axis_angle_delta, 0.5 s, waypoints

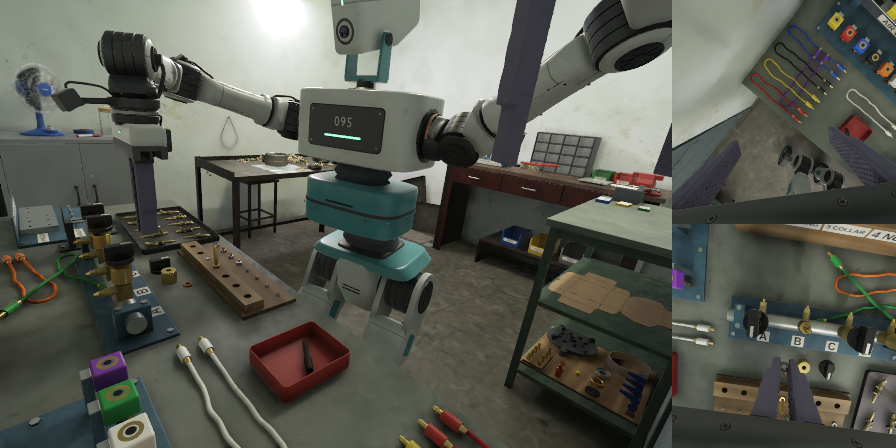R 544 -109 984, 0 0 -100, -21 -98 0, 11. L 463 464 1175, 0 0 -100, 59 -81 0, 128. Base. Camera 811 461 1195, -78 -54 -32, -59 81 8

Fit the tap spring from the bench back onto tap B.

right position: 4.7 -4.0 0.5; rotation: -0.78 -0.62 0.03 0.2; gripper: 0.0
left position: 0.0 0.0 0.0
